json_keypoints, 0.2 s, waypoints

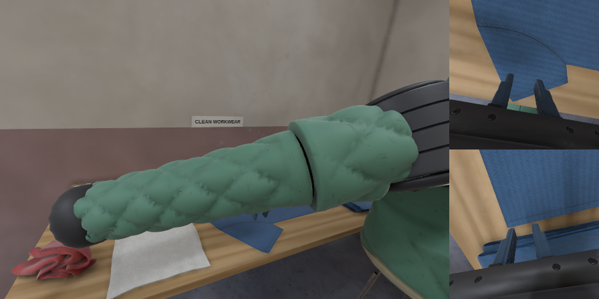R 556 -316 87, 3 0 -100, 100 0 3, 28. L 461 186 99, 20 0 -98, 0 -100 0, 36. Base. Camera -65 594 531, 87 -40 -28, -40 -91 7
{"right": {"points": [553.0, -316.1, 206.9, 532.7, -316.1, 86.2, 580.2, -316.1, 87.6]}, "left": {"points": [436.8, 186.5, 216.9, 460.8, 158.1, 99.4, 461.0, 214.4, 99.3]}, "base": [0.0, 0.0, 0.000]}

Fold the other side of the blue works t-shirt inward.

{"right": {"points": [560.0, -315.6, 206.3, 539.7, -315.6, 85.7, 587.3, -315.6, 87.0]}, "left": {"points": [437.3, 186.5, 216.6, 461.4, 158.0, 99.1, 461.6, 214.3, 99.0]}, "base": [-5.3, 0.0, 0.000]}
